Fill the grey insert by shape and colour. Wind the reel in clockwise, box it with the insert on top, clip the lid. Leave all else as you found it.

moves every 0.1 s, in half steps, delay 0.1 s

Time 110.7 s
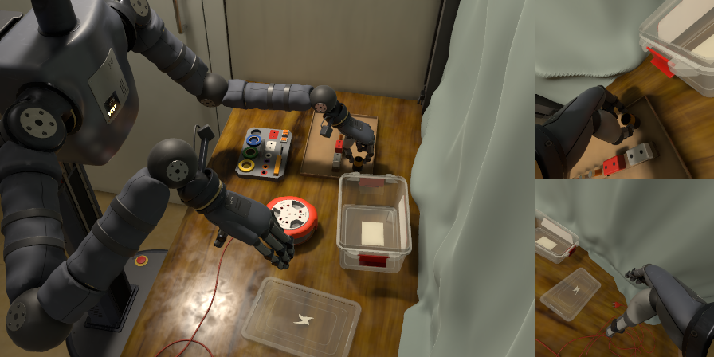C545 R489684392500600500598500482096t515488623i521606624m504606625r487607622l472604602e410680355 L555770532503600499401503516011t515472624i515436625m507456569r490460561l479461555e453725557

L500490500m500500497r500499497l500499498
L500474500
L493452505m500500497r499499498l500499498
L481434509
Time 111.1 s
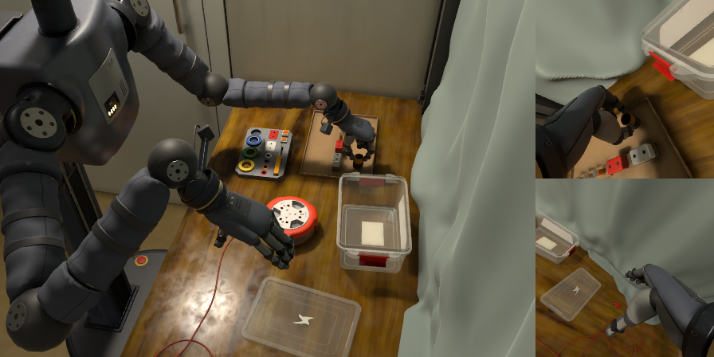C545 R489684392500600500598500482096t515488623i521606624m504606625r487607622l472604602e410680355 L555766532503600499401503516011t515472624i515436625m507456566r491459558l479460553e453725558

L459438522t502487497m500500497r499499498l500499499
L431460537
L412484547
L405496549
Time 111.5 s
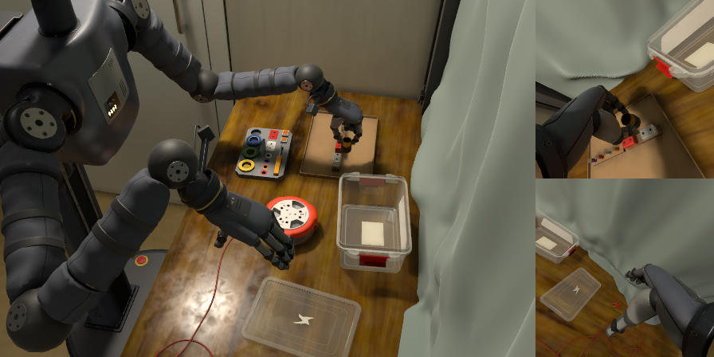C545 R489685391500600500598500482096t515488623i521606624m504606625r487607622l472604602e410680355 L544755538504600499401504516011t515472624i515436625m507456563r490458556l478459551e447727564

L405502552
L405502552
L405502549501498501500
L405502549e403496539
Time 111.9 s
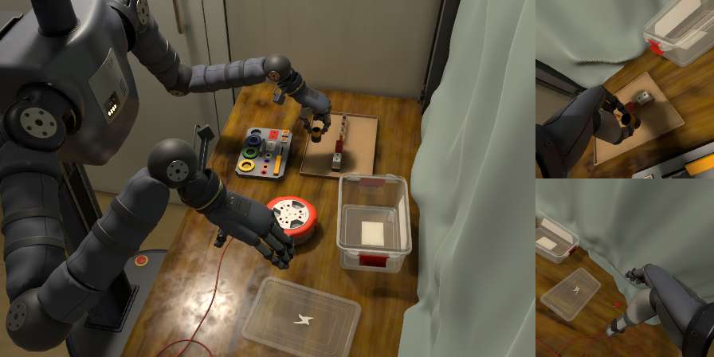C545 R489684392500600500598500482096t515488623i521606624m504606625r487607622l472604602e410680355 L523755549504600499401504516011t515472624i515436625m507456563r490458556l478459551e427729576

L403502550e400490536
L405502552
L406502550499500501500
L406500550499498501500
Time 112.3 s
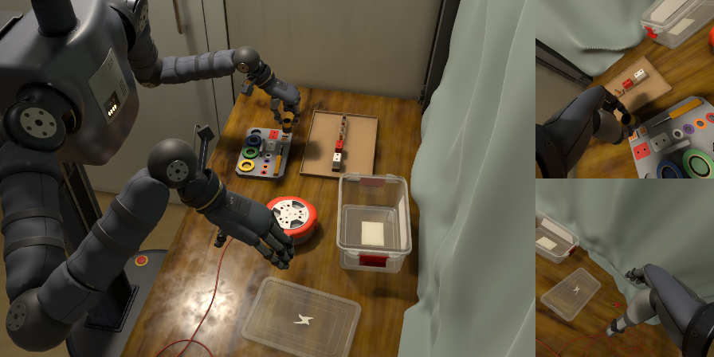C545 R489684392500600500598500482096t515488623i521606624m504606625r487607622l472604602e410680355 L502755560504600499401504515011t515472624i515436625m507456563r490458556l478459551e405727585

L413502545
L424508539
L441514530
L464522519
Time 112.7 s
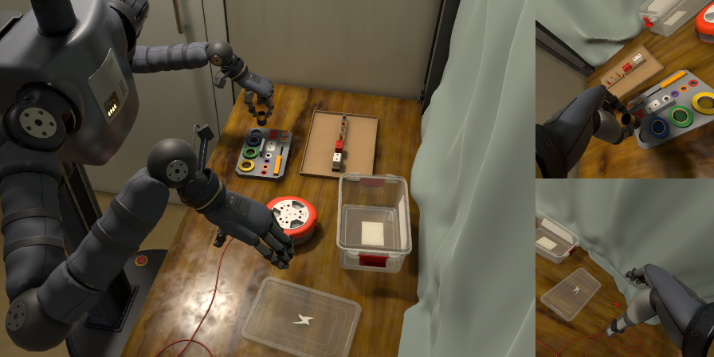C545 R489684392500600500598500482096t515488623i521606624m504606625r487607622l472604602e410680355 L484756569504600499401504515011t515472624i515436625m507456563r490458556l478459551e383720589

L483520509
hold
hold
L500500500
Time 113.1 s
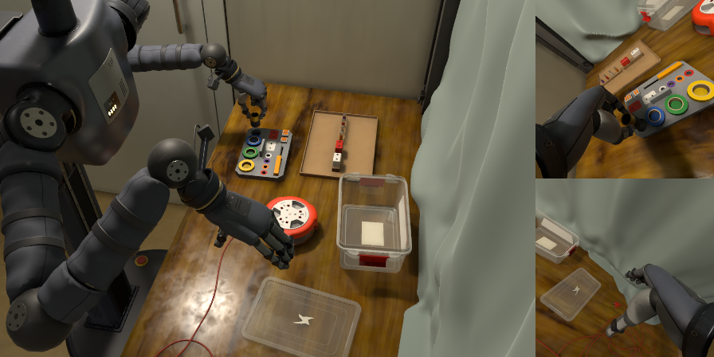C545 R489684392500600500598500482096t515488623i521606624m504606625r487607622l472604602e410680355 L481759571503600499401504515011t515472624i515436625m507456563r490458556l478459551e377717588

hold
L500508500
L501520499
L501530499
L501532499
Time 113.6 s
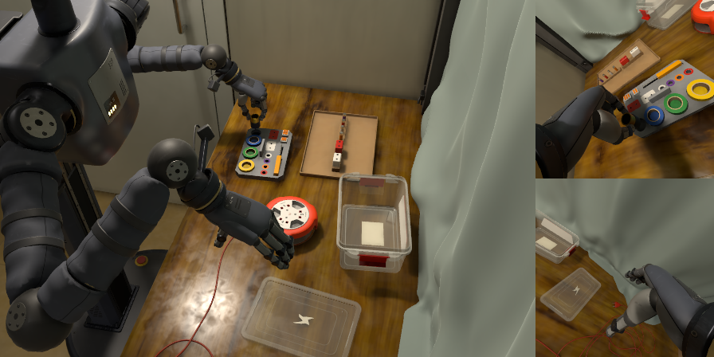C545 R489684392500600500598500482096t515488623i521606624m504606625r487607622l472604602e410680355 L481761571503600499401503515011t515472624i515436625m507456563r490458556l478459551e377717588

L499530499
L500520500
L500512500
hold
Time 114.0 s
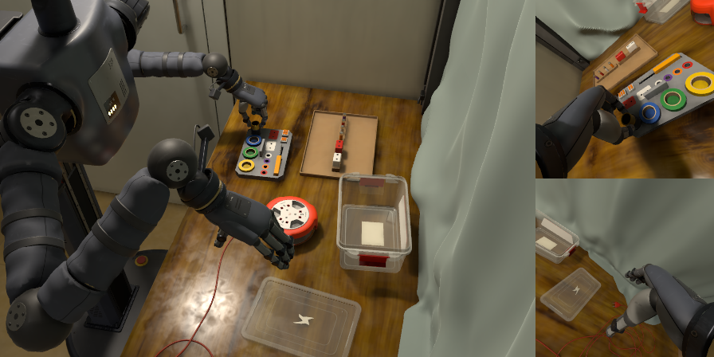C545 R489684392500600500598500482096t515488623i521606624m504606625r487607622l472604602e410680355 L481767571503600499401503515011t515472624i515436625m507456563r490458556l478459551e377719586

hold
hold
L500508500
L500516500
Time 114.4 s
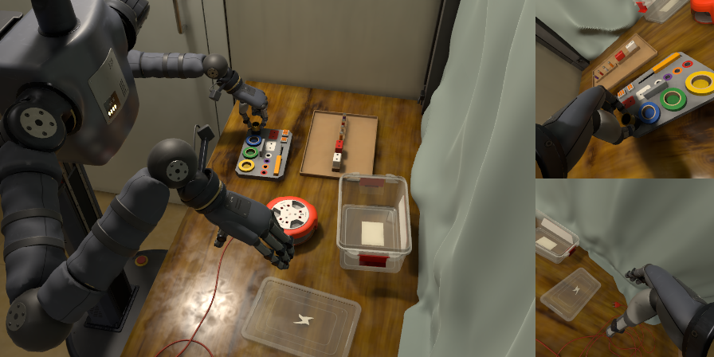C545 R489684392500600500598500482096t515488623i521606624m504606625r487607622l472604602e410680355 L481768570503600499401503515011t515472624i515436625m507456563r490458556l478459551e377719586

hold
L500502500
hold
hold
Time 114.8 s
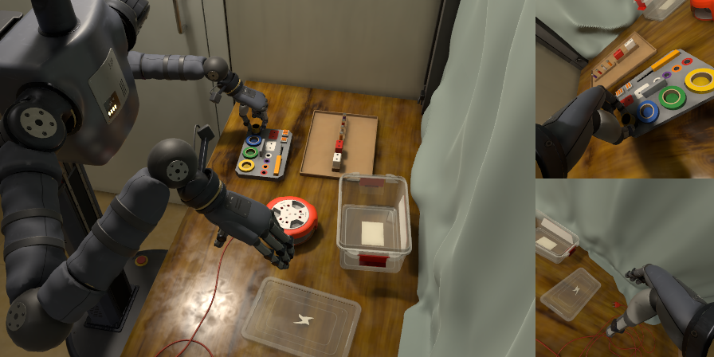C545 R489684392500600500598500482096t515488623i521606624m504606625r487607622l472604602e410680355 L481770570503600499401503515011t515472624i515437625m507456563r490458556l478459551e377719585

L500498500t501493498i501507498r500499500
L500496500t499500500i500501500r500500499
Lt500502500i500498500r500501500
Lt500502500i500497500r500501500
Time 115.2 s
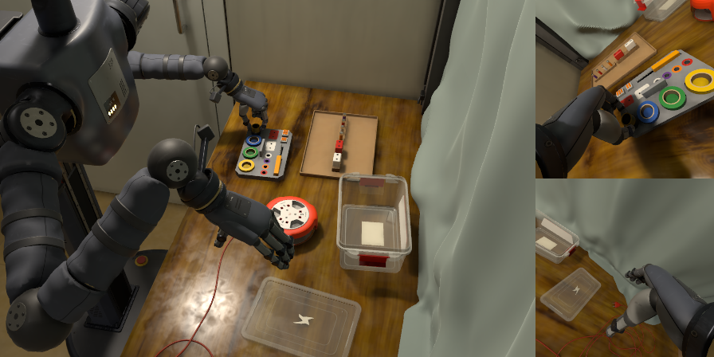C545 R489684392500600500598500482096t515488623i521606624m504606625r487607622l472604602e410680355 L481769570503600499401503515013t515473624i515436625m507456563r490458556l478459551e377719585

Lt500503500i500496500
L499498501t500506500i500493500m500501503r500500502l500501502
L499494501t500504500m500501506r500501504l500501504
L500488500m499501509l500501503
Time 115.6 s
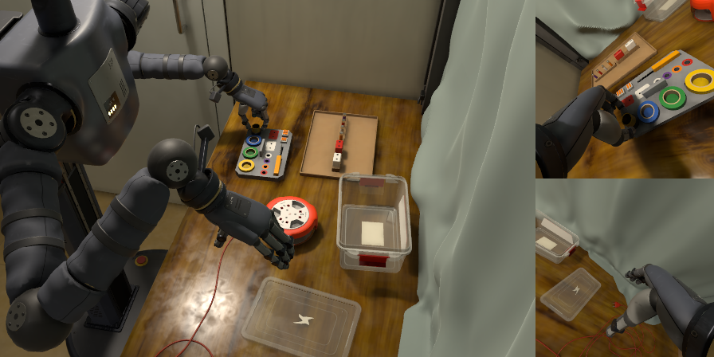C545 R489684392500600500598500482096t515488623i521606624m504606625r487607622l472604602e410680355 L481769571503600499401503515020t515478624i515430625m507456564r490459557l478459552e377719585

L500480500r500501506l501502503
L500478500m499499505l501502503
L500486500m500500502r500500504
L500494500m500500502
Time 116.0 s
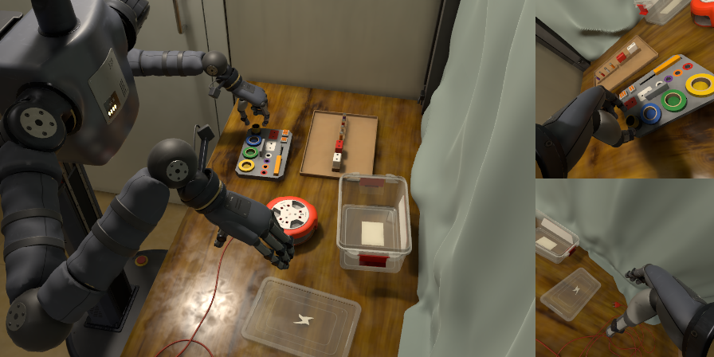C545 R489684392500600500598500482096t515488623i521606624m504606625r487607622l472604602e410680355 L481765571503600499401504515022t515479624i515427625m506457572r490460564l479462557e377718586

Lr500500502l500500502
hold
L503498500t500496500i499504500m500499501l500499502
L514488499500496500500t500495500i499505500
L531478498500490500500i500505500
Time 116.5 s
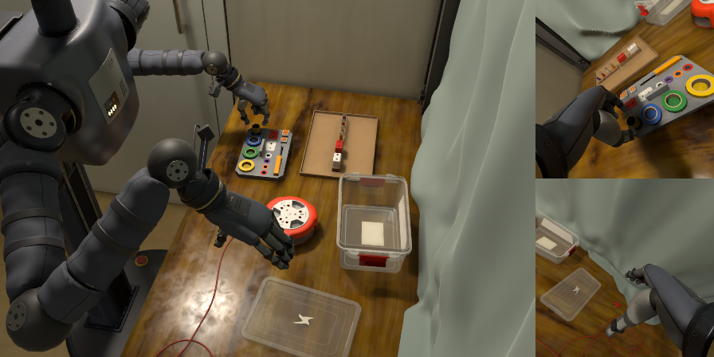C545 R489684392500600500598500482096t515488623i521606624m504606625r487607622l472604602e410680355 L481765571503600499401503515021t515478624i515428625m506457574r490460566l478462559e377718587

L558482498501482499500t500496500i500505500e557540476
L581490497501476499500t500499500e579550463
L592496497500472500500t501494499i501508498m500500498r500499499l501500498
L596498498500470500500t500499500i500503500m500500499r500499500l501500500
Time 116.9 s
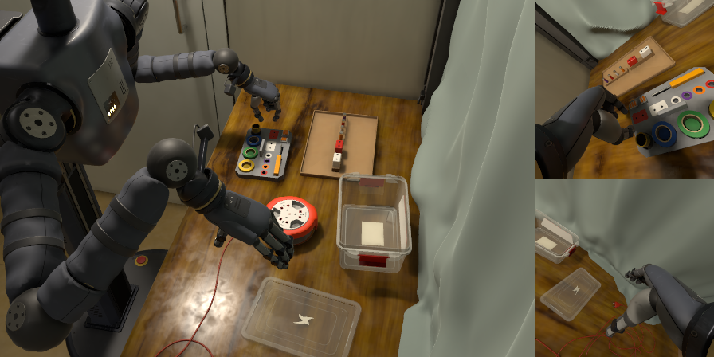C545 R489684392500600500598500482096t515488623i521606624m504606625r487607622l472604602e410680355 L493761570504600500400504502014t515473624i515433626m506456574r490460566l478461560e389726582

L599500498501470499500t501494499i501507499m500500499r500499499l501500499
L599500498501470499500t499500500i500499500m500500501r500500501l500500501
L598500497500470497500t500501500i500497500
L598498497500470497500i499495501
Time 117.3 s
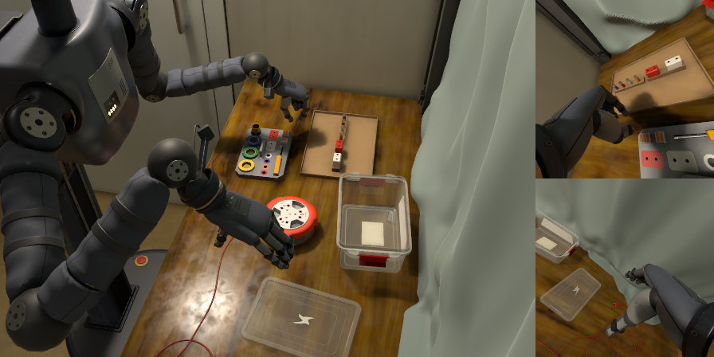C545 R489684392500600500598500482096t515488623i521606624m504606625r487607622l472604602e410680355 L515761570504600501402504479006t516469624i516440625m506456573r490459565l479461559e411733573

L595500497501472499500t500502501
L593500498503472497500
L583504497503474497500
L566510498501478499500
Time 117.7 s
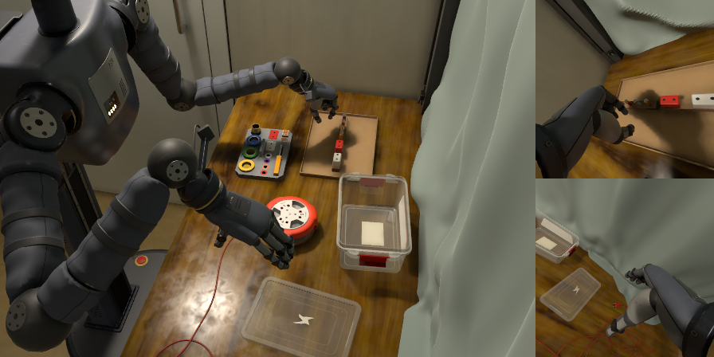C545 R489684392500600500598500482096t515488623i521606624m504606625r487607622l472604602e410680355 L536761569505600502409505458012t515472624i515435626m506456574r490460566l479461560e433733562

L544516499501486499500
L524520500501494499500
L510514501
hold
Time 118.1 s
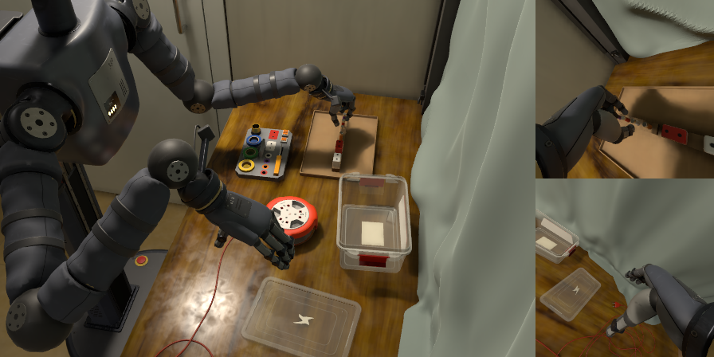C545 R489684391500600500598500482096t515488623i521606624m504606625r487607622l472604602e410680355 L547764569505600503415506448012t515472625i515435626m506456574r490460566l479461560e443730557

hold
L499500499500498500500
hold
hold
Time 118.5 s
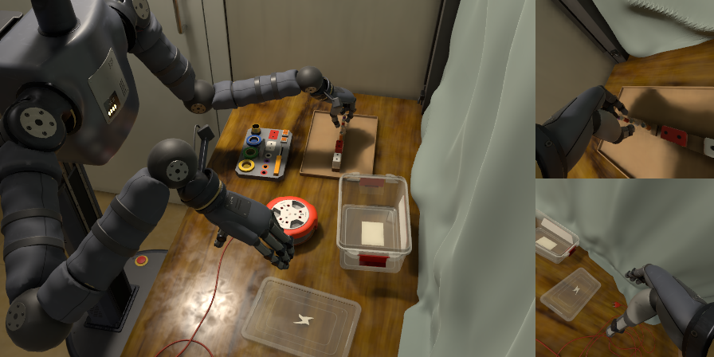C545 R489684392500600500598500482096t515488623i521606624m504606625r487607622l472604602e410680355 L547765569505600503415506448012t515472625i515435626m506456574r490460566l479461560e443730557

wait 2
L500516503
L500532503
L499534501
L500526500
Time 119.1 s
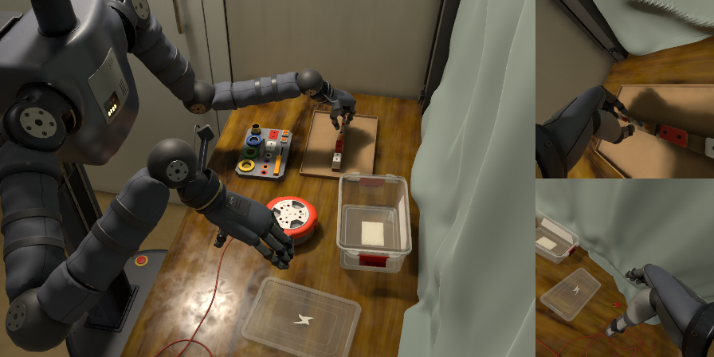C545 R489684391500600500598500482096t515488623i521606624m504606625r487607622l472604602e410680355 L547768569505600503415506447012t515472625i515435626m506456574r490460566l479461560e443730556

L500516500
hold
hold
hold
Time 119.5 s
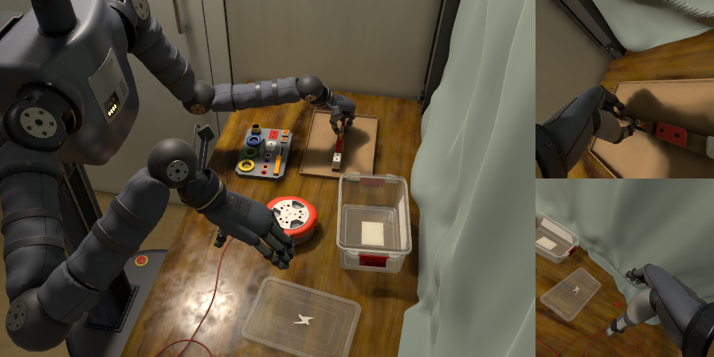C545 R489684392500600500598500482096t515488623i521606624m504606625r487607622l472604602e410680355 L547772569505600503415506447012t515472625i515435626m506456574r490460566l479461560e443730556

Lt500493500i501506500
hold
Li501506500
Lt500494500i500506500
Lt500495500i500506500
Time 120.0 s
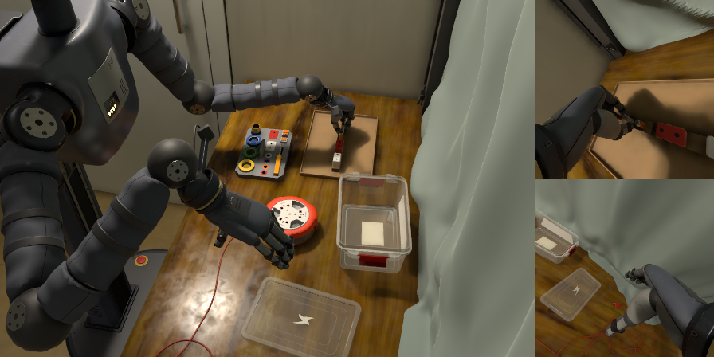C545 R489684392500600500598500482096t515488623i521606624m504606625r487607622l472604602e410680355 L547772569505600503415506447002t515465625i516441626m506456574r490460566l479461560e443730556

Li501506500
Lt500495498i501505498r500500499l500500499
Lt501491496i502509496m500500498r500500497l500500498
Lt501488495i501510495m500500497l501500497
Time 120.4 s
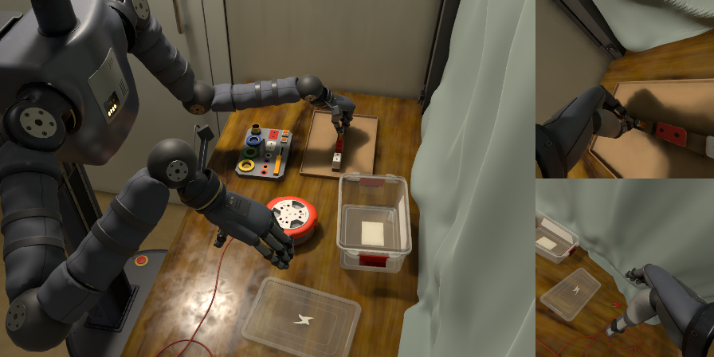C545 R489684392500600500598500482096t515488623i521606624m504606625r487607622l472604602e410680355 L547772569505600503415506447000t515464625i516443626m506456574r490460566l478461559e443730556

Lm500500497r500500497
Li502511497m500500497r500500497l501499497
Lt502489497i502511497m500500497r500500497
L500500500
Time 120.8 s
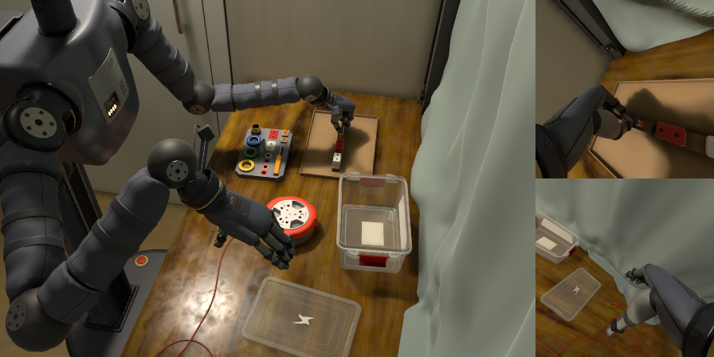C545 R489684391500600500598500482096t515488623i521606624m504606625r487607622l472604602e410680355 L547772569505600503415506447000t515463624i516443626m506456570r490460562l479460556e443730556

Lm500500497r500500497l500500498
hold
L500490500m500500497r500499497l500500498
L500474500
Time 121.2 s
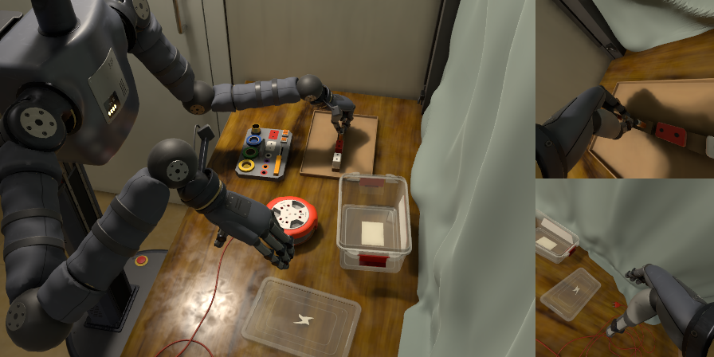C545 R489684392500600500598500482096t515488623i521606624m504606625r487607622l472604602e410680355 L547772569505600503415506447000t515463624i516444626m506456567r490460559l479460554e443730556

L493452496m500500497l500499498
L480432493500496500500r499499499
L457436482500488500500e477512495
L426462468500478500500m500499499r500499499l500499499e455518502
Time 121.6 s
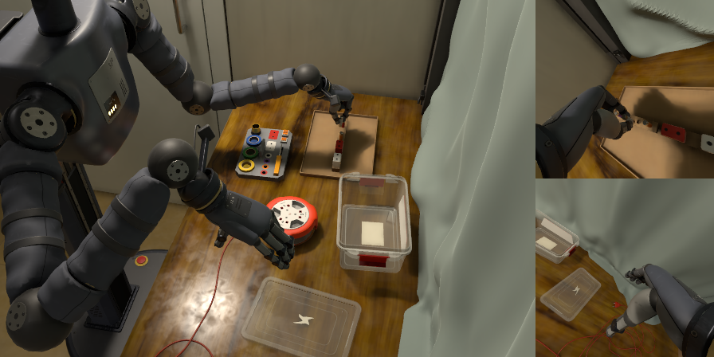C545 R489684392500600500598500482096t515488623i521606624m504606625r487607622l472604602e410680355 L544760568506600503416506445000t515463624i516444626m506456564r490459557l478459552e442731556

L407484459500474500500e440520510
L400496458499472501500e437518510
L400502458500472503500r500499499e441514511
L402502457500472503500e442512502
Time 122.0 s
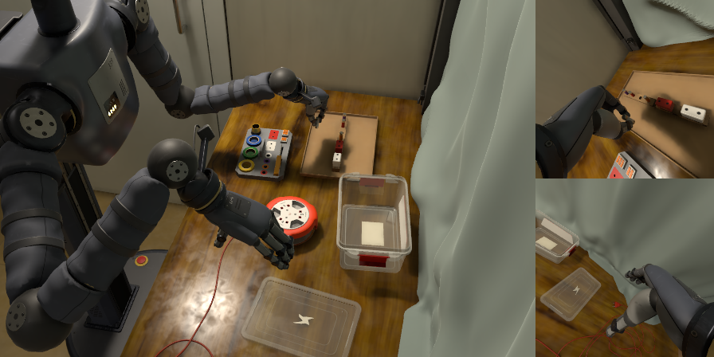C545 R489684392500600500598500482096t515488623i521606624m504606625r487607622l472604602e410680355 L524757560505600504429506430000t515463624i516444626m506455563r490458556l478458551e430735557

L402502457500472503500e446508503
L400502455499472501500e444508493
L407504459500474500500e445510477
L417508463500478503500
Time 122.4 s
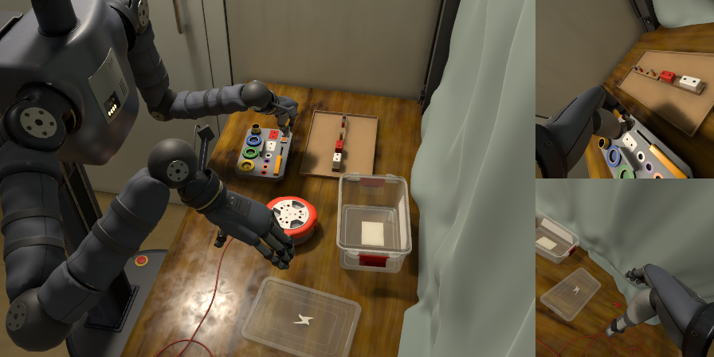C545 R489684392500600500598500482096t515488623i521606624m504606625r487607622l472604602e410680355 L503757550504600505445506417000t515463624i516444626m506455563r490457556l478458551e417737557

L438514473500482503500
L461522484499488501500
L481522491
L493512496501498501500
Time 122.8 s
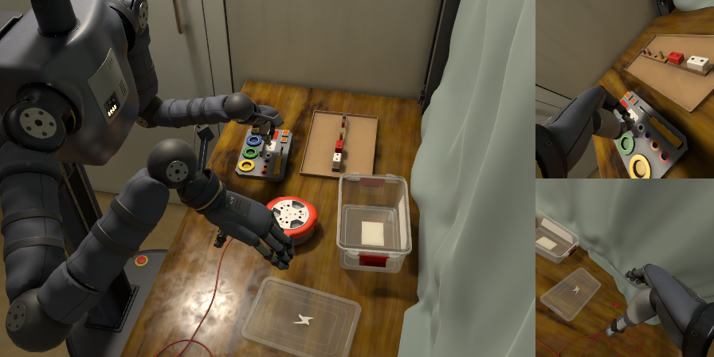C545 R489684391500600500598500482096t515488623i521606624m504606625r487607622l472604602e410680355 L491760545503600505454506411000t515463624i516444626m506455563r490457556l478458551e408738552

hold
Lt503489497
hold
L500506500
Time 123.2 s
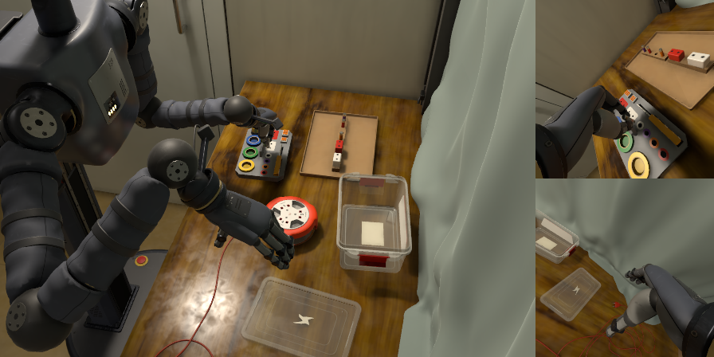C545 R489684391500600500598500482096t515488623i521606624m504606625r487607622l472604602e410680355 L490761545503600506455506411000t515463625i516444626m506455563r490457556l478458551e407738551

L500520500
L500530500
L499534501
L499530501
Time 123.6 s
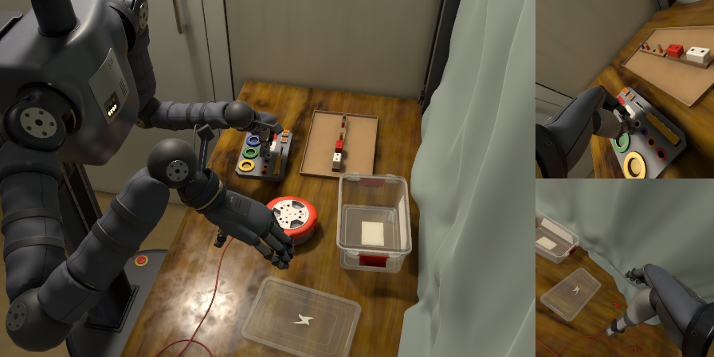C545 R489684392500600500598500482096t515488623i521606624m504606625r487607622l472604602e410680355 L491766545503600506455506411000t516463625i516444626m506455563r490457556l478458551e406738551

L500522500
L500510500
L500504500
hold
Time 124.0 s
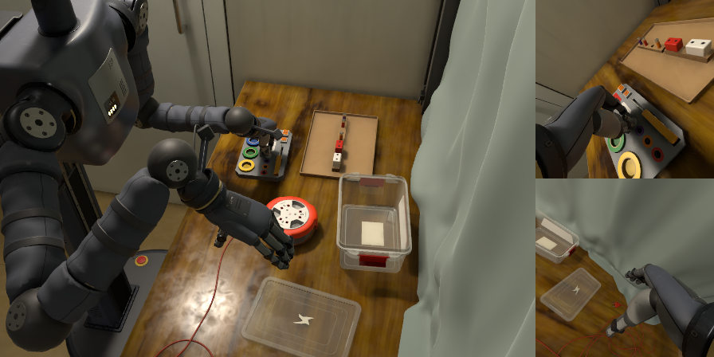C545 R489684392500600500598500482096t515488623i521606624m504606625r487607622l472604602e410680355 L490770545503600506455506411000t516463625i516444626m506455563r490457556l478458551e404738551

hold
L500504500
L500508500
L500510500
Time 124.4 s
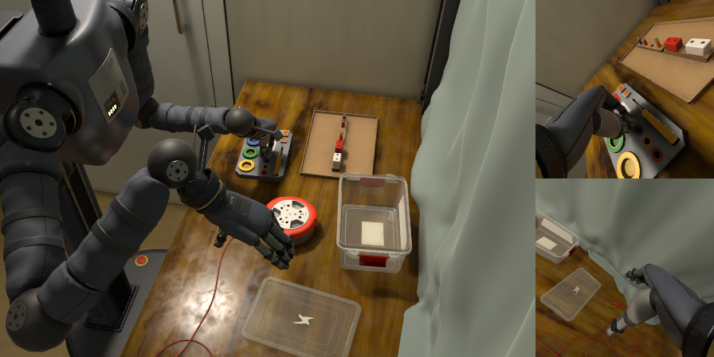C545 R489684392500600500598500482096t515488623i521606624m504606625r487607622l472604602e410680355 L490770545503600506455506411000t516463625i516444626m506455563r490457556l478458551e404738551

L500510500
hold
hold
hold
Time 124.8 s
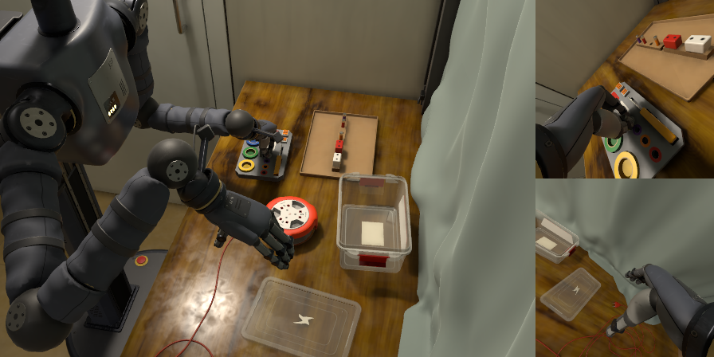C545 R489684391500600500598500482096t515488623i521606624m504606625r487607622l472604602e410680355 L490772545503600506455506411000t516463625i516444626m506455563r490457556l478458551e404738551

L501498501t501494498i501506498
L501496501t499500500i500501500e503500508
L500496500t500502500i500498500
Lt500502500i499497500
Lt501503500i500496500
